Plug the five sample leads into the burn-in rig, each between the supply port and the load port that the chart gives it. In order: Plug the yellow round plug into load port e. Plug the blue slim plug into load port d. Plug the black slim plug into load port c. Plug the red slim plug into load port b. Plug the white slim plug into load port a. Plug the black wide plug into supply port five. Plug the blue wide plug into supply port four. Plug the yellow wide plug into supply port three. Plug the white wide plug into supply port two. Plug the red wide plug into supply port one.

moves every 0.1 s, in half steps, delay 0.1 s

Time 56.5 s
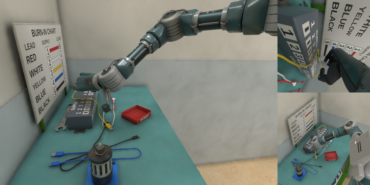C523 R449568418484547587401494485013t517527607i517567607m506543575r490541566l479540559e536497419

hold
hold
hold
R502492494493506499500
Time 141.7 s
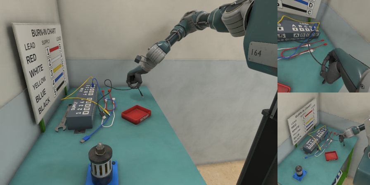C523 R498579447491599490426500568000t517538607i519551608m506545563r490543556l478542551e574491485

R485532496
R481530497
R478528498
R481524497
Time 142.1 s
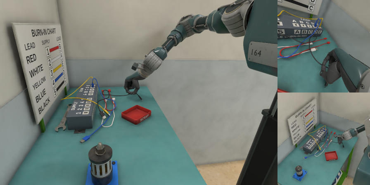C523 R495586447491599490426500568000t517538607i519551608m506545563r490543556l478542551e570496483

R483520499e480510493
R484516497e482510493
R484512497
R490516497
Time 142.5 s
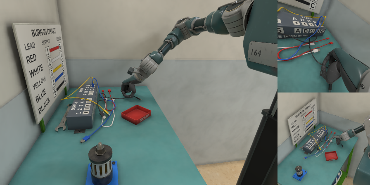C523 R490591446491599490426500568000t518538607i519551608m506545563r490543556l478542551e565501481

R488510498
R493506496
hold
hold
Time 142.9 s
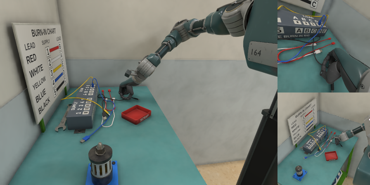C523 R488593446491599490426500568000t518538607i519551608m506545563r490543556l478542551e564502481

hold
hold
hold
hold
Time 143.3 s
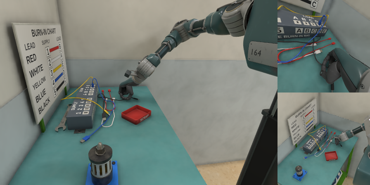C523 R488593446491599490426500568000t518538607i519551608m506545563r490543556l478542551e564502481

hold
hold
hold
hold
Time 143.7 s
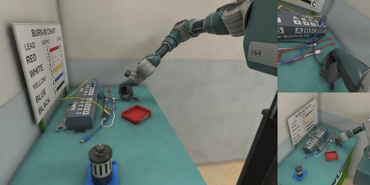C523 R488593446491599490426500568000t518538607i519551608m506545563r490543556l478542551e564502481

Rt501506497i501495496m500500501r500499501l500500501
Rt500499499i500504498m500500502r500498503l501498503
Rt500491499i499513499m500499507r500499505l501498506
Rt500489501i498514500m500499510r500498508l501498507
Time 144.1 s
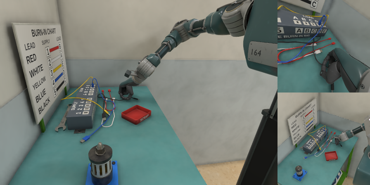C523 R488593446491599490426500568000t517538606i519552608m506545563r490542557l478541552e564502481

Rt500490502i498511501
Rt500496500m500500505r500499504l500499503
Rr500500502
hold
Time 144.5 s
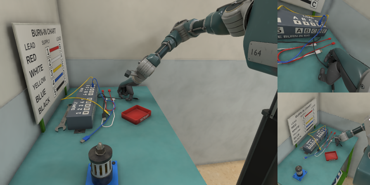C523 R488593446491599490426500568012t517527607i517566608m506544573r490540565l479539559e564502481

hold
hold
R503496500
R503492500
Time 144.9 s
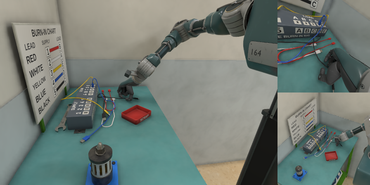C523 R488593446491599490426500568013t518527606i517567608m506543574r490540566l479539559e564502481

R501486498
R503480497
R503472497
R501468498
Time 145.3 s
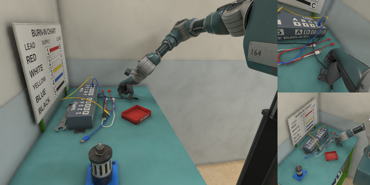C523 R488590446491599490426500568013t518527606i517567608m506543574r490540566l479539559e565500481

R501458498500498500500
R501446498498494499500
R501442498495484496500
R503446500492472491500
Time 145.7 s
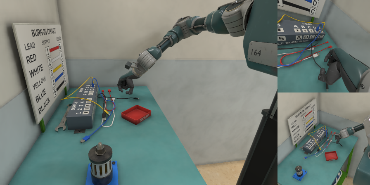C523 R488583446491599490425500566013t518527606i517567608m506543574r490540566l479539559e567497482

R504452501491466489500
R504458501491464489500
R506464499492464488500
R507470498492464488500
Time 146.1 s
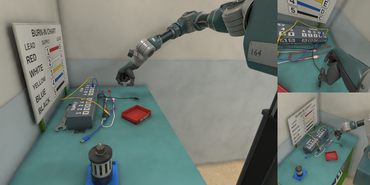C523 R489573446502598483413510548013t518527606i517567608m506543574r490540566l479539559e574490485

R507474501495464488500
R508480499495464488500
R508484499495464488500
R508486499495464488500
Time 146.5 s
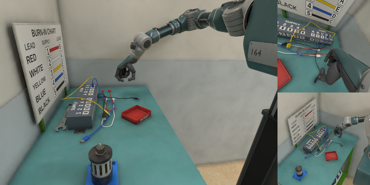C523 R490568446516597480405521523013t518527606i517567608m506543574r490540566l479539559e576488485

R511490499497464487500
R511494499497464487500
R511496499498464490500
R511498499498462490500
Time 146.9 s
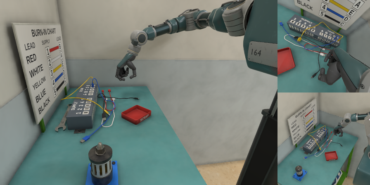C523 R493566447532593484405531494013t518527606i517567608m506543574r490540566l479539559e574489485

R513500500498462490500
R514500499498462493500
R514500499497462495500
R514498499495462496500
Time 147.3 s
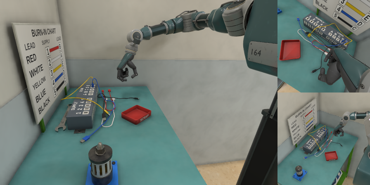C523 R495566447540591491411536471013t518527606i517567608m506543574r490540566l479539559e572491484

R515498497494462498500
R517500498493464499500
R517500498492464501500
R516500500489464504500
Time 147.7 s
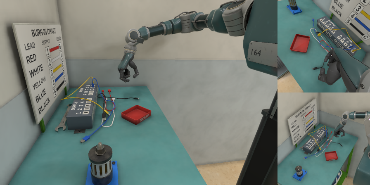C523 R498566448543590499425536444013t518527606i517567608m506543574r490540566l479539559e570492484

R516500500485466506500
R516502500482468503500
R516508500479468503500
R516518500476470504500
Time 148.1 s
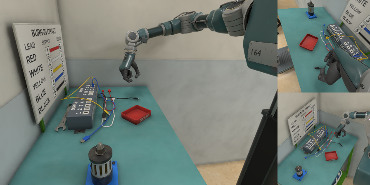C523 R501566448541591499439527426013t518527606i517567608m506543574r490540566l479539559e570493484

R516528500476472504500
R514538499475472502500
R510550498474474499500
R507560498476478498500e461540481
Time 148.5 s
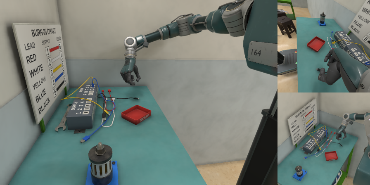C523 R504571448541591492456511411013t518527606i517567608m506543574r490540566l479539559e567496482

R506560499483486499500e461536481
R504552498
R505536497
hold
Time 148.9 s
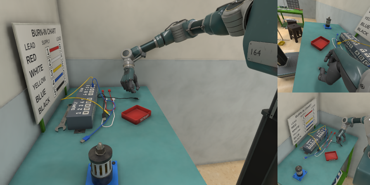C523 R504583448543589484466500406013t518527606i517567608m506543574r490540566l479539559e560503479

hold
R502500501500500503500
R508506509504502508500
R517512517507504514500
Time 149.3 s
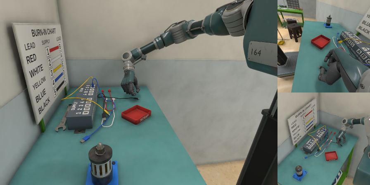C523 R504586448543589484466500406013t518527606i517567608m506543574r490540566l479539559e560504479

R521514515509504518500
R517514511506502518500
R510514506504500514500
R504512501504500508500
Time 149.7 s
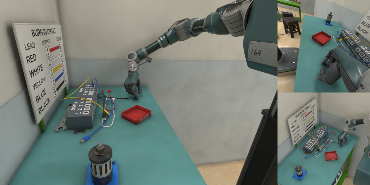C523 R507589451532594487464500407013t518527606i517567608m506543574r490540566l479539559e565501481

R501510496
R499508492
R498506490
R498506490
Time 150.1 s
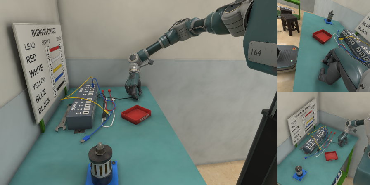C523 R507591451529595489464500407013t518527606i517567608m506543574r490540566l479539559e566501481

R499506492
hold
R500496497498500499500
R498492496498500496500
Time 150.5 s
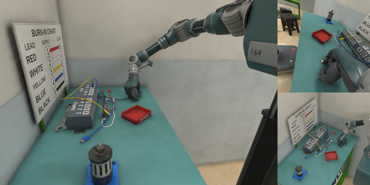C523 R506593450529595489464500407012t518527606i517567608m506543574r490540566l479539559e565502481

R491490492498500490500
R486490488494500485500
R483492489493500484500
R485494493495500488500
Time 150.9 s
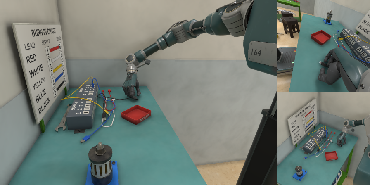C523 R504591448537592486464500407013t518527606i517567608m506543574r490540566l479539559e560505479

R491496495498500493500
hold
hold
R503498500
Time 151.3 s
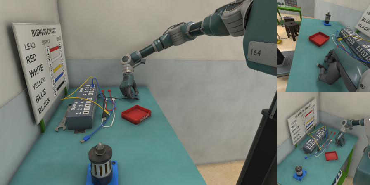C523 R502591447541590484464500407013t518527606i517567608m506543574r490540566l479539559e558507477

hold
hold
hold
hold
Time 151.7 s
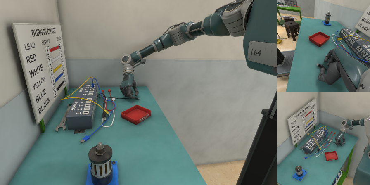C523 R502590448541590484464500407013t518527606i517567608m506543574r490540566l479539559e558507477

hold
hold
R504498498497502503500i500499500
R507500498496508515500t500503500i501497499m500500499r500500499l500500499
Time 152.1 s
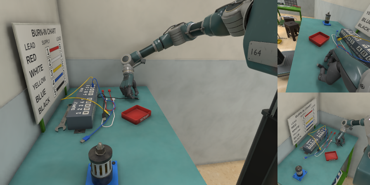C523 R502590448541590484464500407013t518527606i517567608m506543574r490540566l479539559e558507477

R511500499494514526500t500501500i500499500m499500500r499500500l500501500
R513500500493516530500
R513502500493516530500m500500501r500500501l500500501
R508506499495512522500
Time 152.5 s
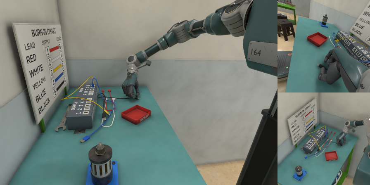C523 R504591447523595476456488411011t518529606i517565608m506543574r489540566l478540559e567501482

R506508499497508513500
R503510500
R503510500
R503510497
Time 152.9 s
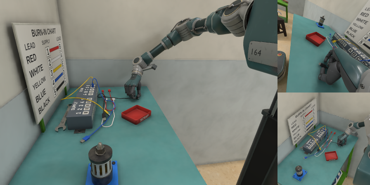C523 R504593447513595473453482414011t518529606i517566608m506543574r490540566l478539560e569500482

R503510497
R503498497
Rt499499501
hold
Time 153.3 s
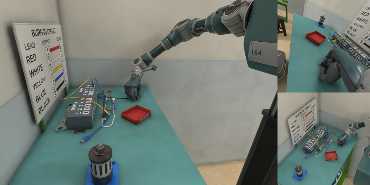C523 R504594447513596474453483413011t518529606i517566608m506543574r490540566l478539560e568501482

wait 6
Rt500500501
hold
hold
R503502497t500505500i501495500
hold
Ri501495500
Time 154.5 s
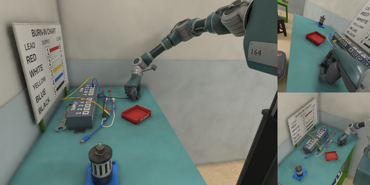C523 R504594447513596474453483413008t517530607i518563608m506543574r490540566l478539560e568501482

Ri500495500
Ri500495500
Rt500502500i500495500
Rt500499499i500499499r500500499
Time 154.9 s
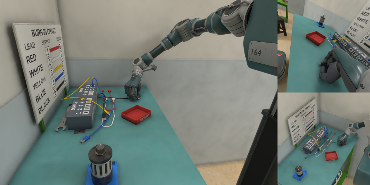C523 R504594447513596474453483413003t517533607i518558609m506543574r490540566l478539560e568501482

Rt501502498i501497497m500500498r500500498l501500498
Rm500500497r500500497l501500497
Rt500504499i500496499m500500497r500500497
Rm500500497r500500497l501500497
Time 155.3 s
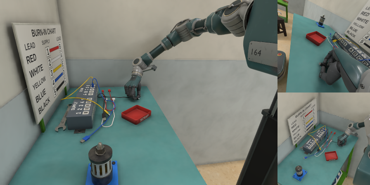C523 R504594447513595473453483413001t518534606i519557606m506543572r490540564l479539558e568501482

Rt499502499i500498500m500500497r500500497
Ri500499500m500500497r500500497l500500498
Rm500500497r500501498l500501499
R501500498
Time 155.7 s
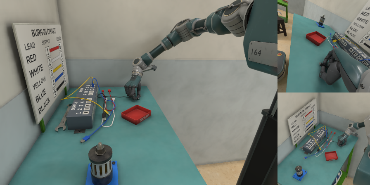C523 R504594447513595473453483413001t518534606i519557607m506544569r490540561l479539555e568501482

hold
hold
R504500498501490498500l500500499
R507500495503480497500i501497499r500501499
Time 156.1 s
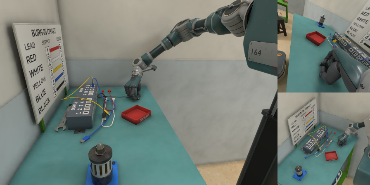C523 R504594447513595473453483413001t518534606i518557608m506543567r490541560l479540555e568501482

R508500494504472495500t500503498m500501499l500501499
R511498493505468494500t500504498i501496498m500501498r500501498l500501498
R511498493504464493500t500503498m500500497r499501498
R511498493504464493500t500502498i500497499m500500498
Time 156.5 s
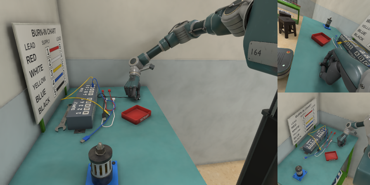C523 R505594447521596479469486406001t518534606i519557607m506544566r490542559l479541553e565504481

R511498493505464494500i500498500
R511498493506466492500t500501500m500500501
R511498493506466492500t500502500i500498500r500500501l500500501
R511498493505464494500
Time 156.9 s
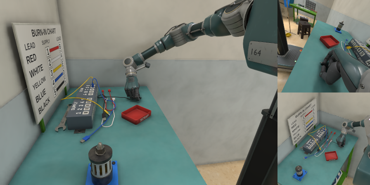C523 R508594446531595490497491400000t518535605i519555607m506544565r490542557l478541552e558509477

R512498492505464494500m500500501
R512498495507464495500t500503499i500498499
R514498496508464496500
R514500496508464496500
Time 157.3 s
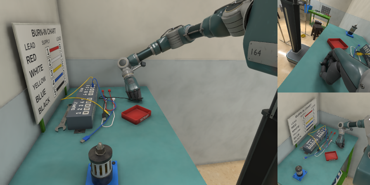C523 R510593446535593503523494403000t518536606i519555607m506544566r490542558l478541553e553512474

R514500496508466496500
R514500496508466496500
R514500496507474495500e481498489
R513500497507486495500e488498493
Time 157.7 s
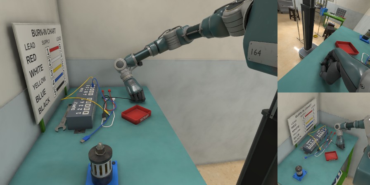C523 R512594447536592515543498410000t517536606i519555607m506544566r490542558l478541553e551513472

R510500501505506494500
R508500499504522493500
R507500501502526494500
R504498501503520497500
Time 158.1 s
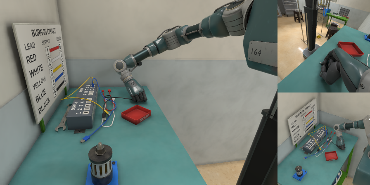C523 R514594447541590517540499408000t517536605i519555607m506544566r490542558l478541553e550512472

R503498500501512498500
hold
hold
hold
